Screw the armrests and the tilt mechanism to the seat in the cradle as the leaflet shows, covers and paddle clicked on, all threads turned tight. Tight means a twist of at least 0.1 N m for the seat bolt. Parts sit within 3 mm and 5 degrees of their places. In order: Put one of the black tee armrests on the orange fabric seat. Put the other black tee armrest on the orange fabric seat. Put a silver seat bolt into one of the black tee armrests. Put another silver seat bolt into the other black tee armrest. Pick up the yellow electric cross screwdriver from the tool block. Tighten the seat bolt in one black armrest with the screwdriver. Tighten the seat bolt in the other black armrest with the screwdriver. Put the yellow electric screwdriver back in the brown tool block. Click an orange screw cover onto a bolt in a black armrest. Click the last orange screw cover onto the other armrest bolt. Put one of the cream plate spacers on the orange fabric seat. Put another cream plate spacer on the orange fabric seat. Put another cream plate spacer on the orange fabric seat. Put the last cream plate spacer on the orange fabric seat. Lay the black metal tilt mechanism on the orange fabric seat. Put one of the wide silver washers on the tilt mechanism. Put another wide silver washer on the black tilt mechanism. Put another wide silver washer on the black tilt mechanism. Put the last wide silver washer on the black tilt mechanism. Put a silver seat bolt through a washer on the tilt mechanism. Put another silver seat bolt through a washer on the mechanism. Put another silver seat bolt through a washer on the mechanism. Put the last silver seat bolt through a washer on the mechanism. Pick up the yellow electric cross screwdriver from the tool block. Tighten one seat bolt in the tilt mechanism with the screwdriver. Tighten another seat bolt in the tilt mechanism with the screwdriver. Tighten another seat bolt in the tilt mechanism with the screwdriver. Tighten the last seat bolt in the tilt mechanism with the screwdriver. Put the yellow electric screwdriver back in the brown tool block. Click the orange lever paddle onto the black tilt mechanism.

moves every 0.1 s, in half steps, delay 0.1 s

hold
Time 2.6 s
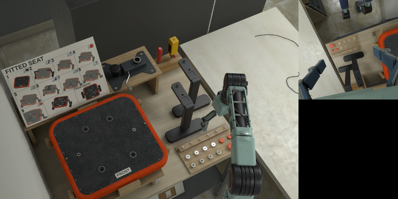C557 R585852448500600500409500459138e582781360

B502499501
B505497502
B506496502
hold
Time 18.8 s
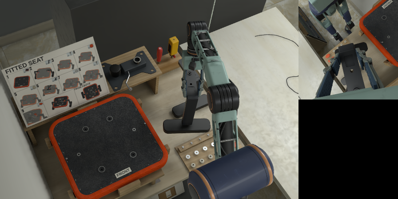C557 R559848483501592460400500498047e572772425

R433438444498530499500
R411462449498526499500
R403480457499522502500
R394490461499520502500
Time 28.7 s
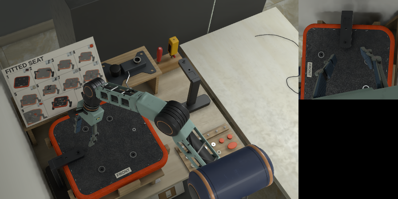C557 R449880448479595478427500568078e532786416

R587488563508474493500
R586488561508476493500
R586490561508476493500
R586492562510476494500
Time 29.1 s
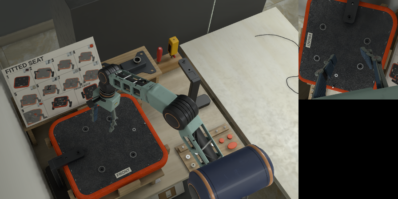C557 R468877462488597480416500554078e539783419

R587492565509476495500
R586494561507476494500
R586494562509474495500
R584494561511476496500
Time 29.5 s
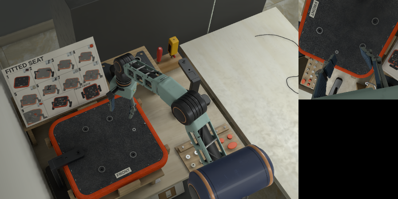C557 R487875476494599485407500537078e545781423

R586496562511476496500
R587498563508476497500
R587498563508476497500
R587498563510476498500
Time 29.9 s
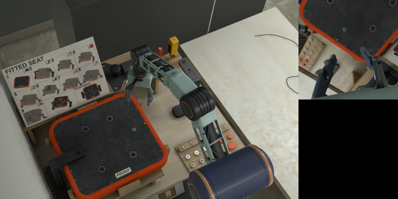C557 R506874490498600491402500518078e553779426

R586498562512476499500
R586500562510476498500
R587502565510476498500
R587504565511476501500
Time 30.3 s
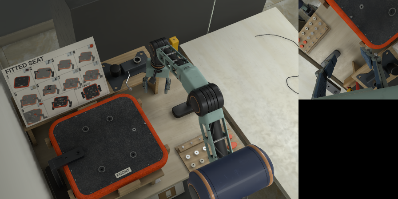C557 R525874504500600498400500500078e560779429

R587504563511476501500
R586504562511476501500
R586508562511476501500
R586512562510476502500
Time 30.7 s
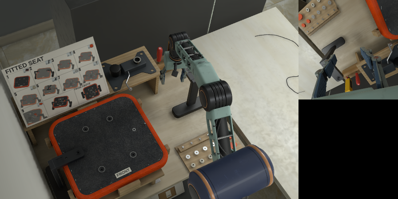C557 R543875519499600506402500481078e568780434

R586516562510476502500
R582522561510476502500
R569530550510478502500
R555538539507482503500
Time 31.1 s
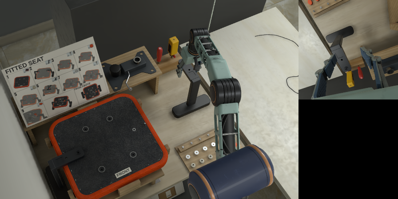C557 R562878533495599512407500463078e578785441

R531538523505488503500
R513530510
R504516502503498499500
hold
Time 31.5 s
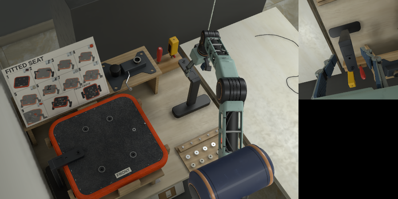C557 R570886539491599515411499454078e584790445

hold
hold
R499520502
R500540504500502500500
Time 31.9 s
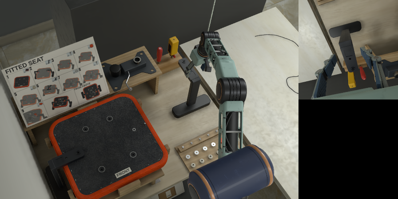C557 R570887539492598516411500454078e584790445

R502546505
R500538504500502500500
R500534500
R500530500
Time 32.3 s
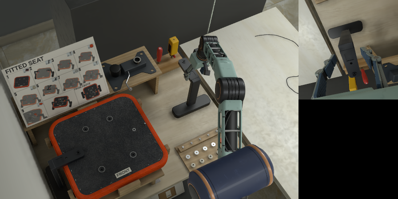C557 R570895540492598515411500455078e584793448

R500522500
R500514500
R500506500
hold
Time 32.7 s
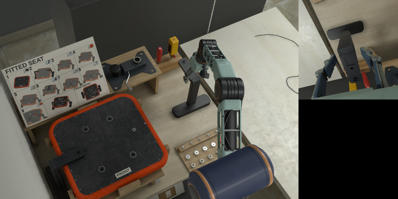C557 R570900539492598515411500455078e584795449

hold
R500500500500500500460
R500500500500500500460
R500500500500500500460
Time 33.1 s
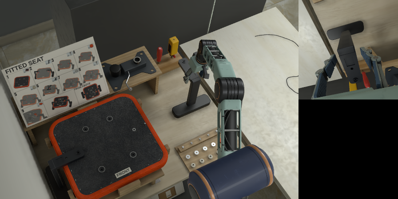C557 R570901539492598515411500455073e584795449

R500500500500500500466
hold
hold
hold
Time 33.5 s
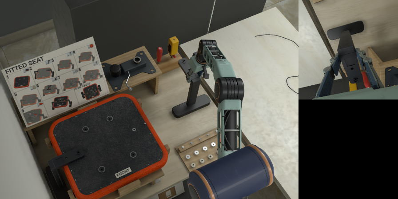C557 R570901540492598515411500455048e584795450

hold
R500478500
R498458499500498500500
R494448493502488501500
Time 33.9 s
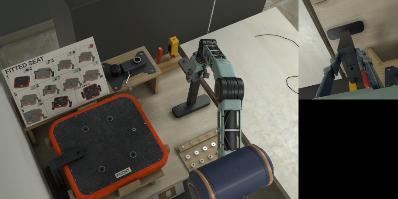C557 R570898539492599515411500455047e584795449

R491454482502476501500
R486464473500470500500
R481474465498466499500
R478480461498464499500
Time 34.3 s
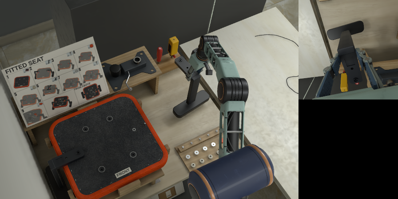C557 R568890535490598514421500439047e585789445

R478480461499464502500
R478484461499466502500
R478486461500466500500
R477486460498464499500
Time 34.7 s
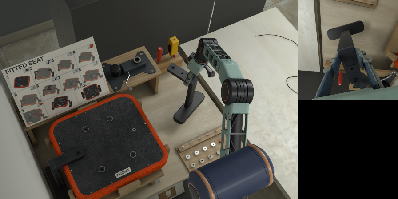C557 R563887526486598511441500420047e587784440

R477486460497464501500
R477488460497464501500
R477488460500464500500
R475490459500464500500
